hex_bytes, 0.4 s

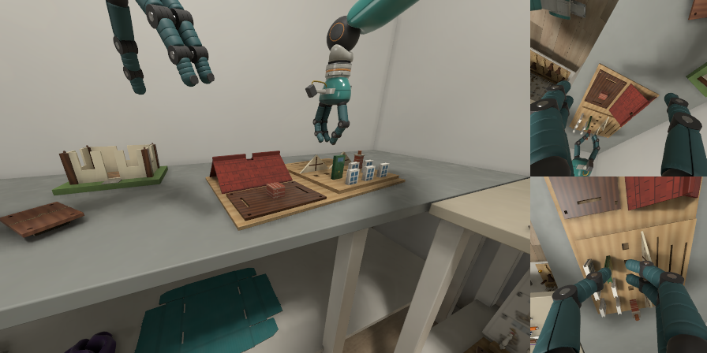R 179 49 507, -1 100 6, -36 -6 93, 20, tips 0 -19 146, 12 18 147, -12 18 146. L -137 -52 262, 14 97 21, -82 0 57, 126, tips 0 75 145, 12 -74 147, -12 -74 147. Base. Head -46 18. Camera 187, 0 31 95, 100 0 0

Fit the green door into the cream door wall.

6B87119248098246C4D808008008008008008008008008008008008008008008000008008008008008008008008008007FC7FE7FF800800
